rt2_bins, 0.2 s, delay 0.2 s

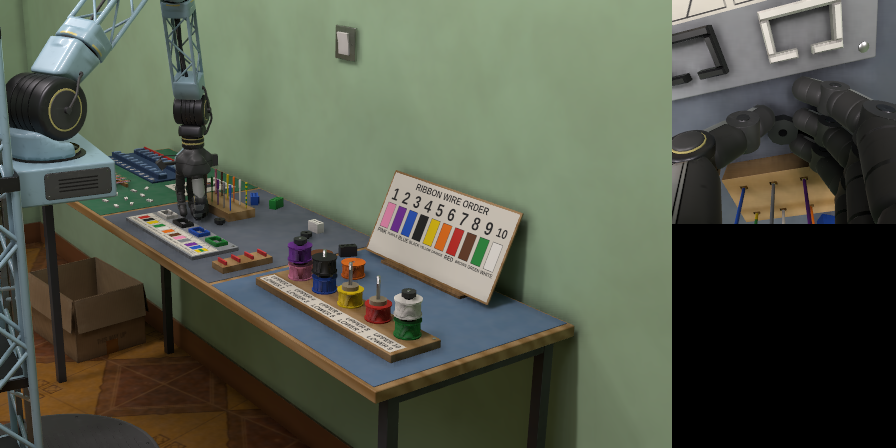R 507 315 23, 1 0 -100, 14 99 0, 16, tips 0 -21 175, 30 16 177, 0 18 178, -30 17 177. Base. Camera -384 -2140 821, 45 84 -31, 88 -47 1

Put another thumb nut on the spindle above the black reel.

0 129 118 139 128 128 128 255 128 128 128 128 127 128 128 127 128 128 127 128 128 128 128
